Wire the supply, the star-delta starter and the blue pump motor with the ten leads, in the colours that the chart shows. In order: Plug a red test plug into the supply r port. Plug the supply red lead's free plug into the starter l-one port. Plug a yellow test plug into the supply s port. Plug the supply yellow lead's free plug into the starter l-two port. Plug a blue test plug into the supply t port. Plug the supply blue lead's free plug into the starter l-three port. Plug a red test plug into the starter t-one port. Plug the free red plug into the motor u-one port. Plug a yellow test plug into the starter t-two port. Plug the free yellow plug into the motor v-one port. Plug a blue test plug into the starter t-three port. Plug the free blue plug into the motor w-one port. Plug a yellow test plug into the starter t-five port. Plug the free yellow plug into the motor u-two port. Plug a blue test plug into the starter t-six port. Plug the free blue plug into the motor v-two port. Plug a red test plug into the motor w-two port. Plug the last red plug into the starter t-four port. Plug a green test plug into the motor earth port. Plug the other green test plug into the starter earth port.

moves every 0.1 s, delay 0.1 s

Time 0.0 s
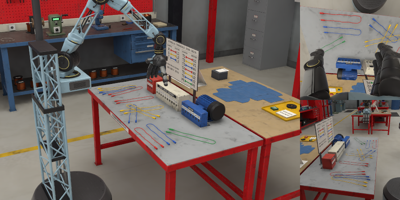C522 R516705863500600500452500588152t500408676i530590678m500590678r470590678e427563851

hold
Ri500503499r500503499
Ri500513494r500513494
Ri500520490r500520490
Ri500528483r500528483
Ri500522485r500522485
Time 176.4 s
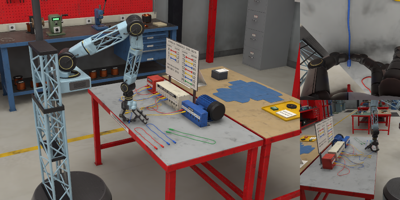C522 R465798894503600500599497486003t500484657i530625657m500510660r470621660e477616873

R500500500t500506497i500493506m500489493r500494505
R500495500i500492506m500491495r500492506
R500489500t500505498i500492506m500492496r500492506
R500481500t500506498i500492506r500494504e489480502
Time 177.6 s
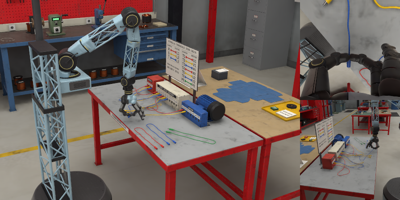C522 R465787894503600500599497486000t500487657i530598675m500507659r470599674e470604876

R504498499500497499500
R510494499500491499500
R521489499500482498500
R533485500501473496500
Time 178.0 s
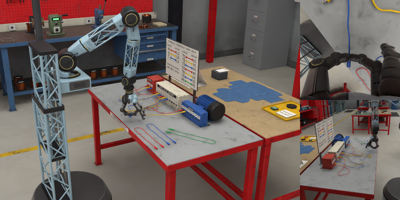C522 R468786894504600501600496496000t500487657i530597676m500507659r470596676e469603878

R542486499501467495500
R548489497502463495500
R551493497503461495500
R552496497504461495500
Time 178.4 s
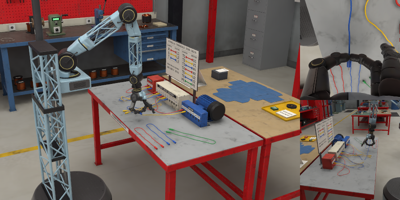C522 R486780893509599507589489545000t500487657i530597676m500507659r470596676e465598879

R553498497504461496500
R554499497505461497500
R554498498506461497500
R554498496507461498500e514526453
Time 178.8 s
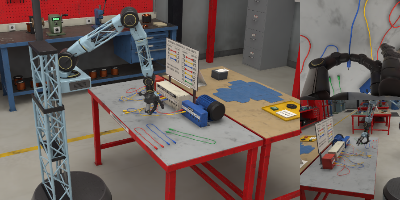C522 R509779892507598518548481586000t500487657i530597676m500507659r470596676e469602864

R555498497507461499500e515532458
R555499500507462500500e517540462
R553501499506465501500e518545470
R549503501505468501500e518547483
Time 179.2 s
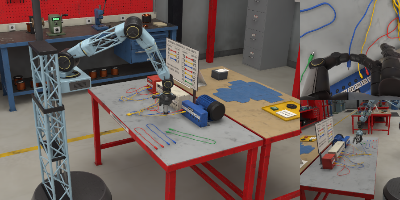C522 R532778892493596527493472596000t500487657i530597676m500507659r470596676e475615848

R546506505504472501500
R543514510503479501500
R540520514502486500500
R530518514501493500500
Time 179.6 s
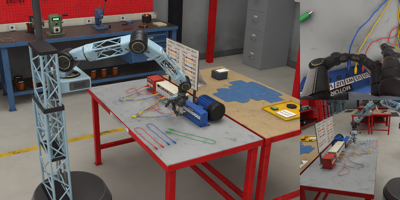C522 R551782894480594528459466585000t500487657i530597676m500507660r470596676e484637845

R519511511
R509505506500500499500
hold
hold
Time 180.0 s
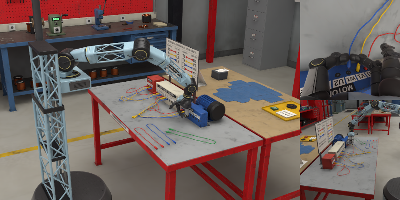C522 R559787897479594528455466582000t500487657i530597676m500507660r470596676e487650850

hold
R501499500
R502499501
R504500502
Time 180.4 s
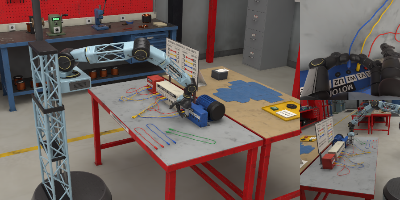C522 R559787898479594528455466583000t500487657i530597676m500507660r470596676e487650850

R505501502
R504502502
R503502503
R504502503
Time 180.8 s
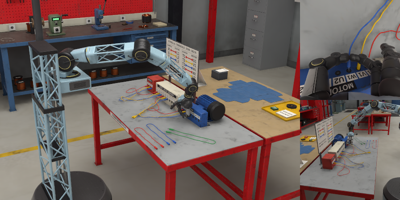C522 R561787898479594528455466583000t500487657i530597676m500507660r470596676e488652851

R505502503
R504501503
R503499503502499497500
R502496502504498493500
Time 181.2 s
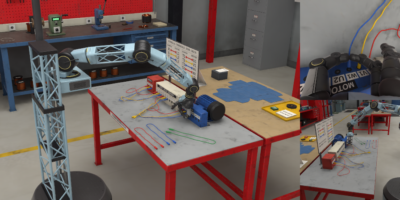C522 R563788900480594528455466582000t500487657i530597676m500508660r470596676e488654853

R502494501505497492500
R502494501505497492500
R503496501504498494500
R503497501502499497500
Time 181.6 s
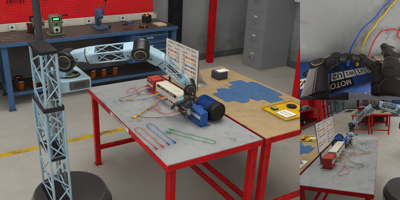C522 R563787900488594533448466578000t500486658i530597676m500508660r470596676e487650847

R503498502
hold
hold
hold
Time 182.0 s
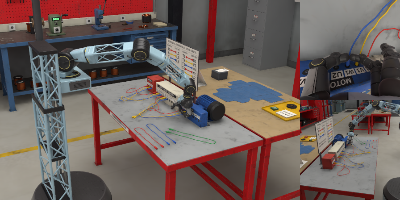C522 R564786900489593534447466578000t500486658i530597676m500508660r470596676e487650846

R503498501
R504498502
R506498503
R508498504
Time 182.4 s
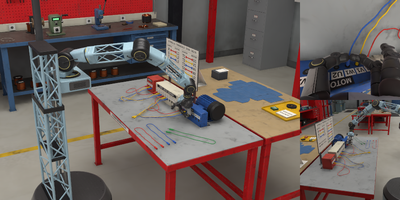C522 R564786900489593534447466578000t500486658i530597676m500508660r470596676e487650846

R508498505
R508497505
R505498502
R502497501
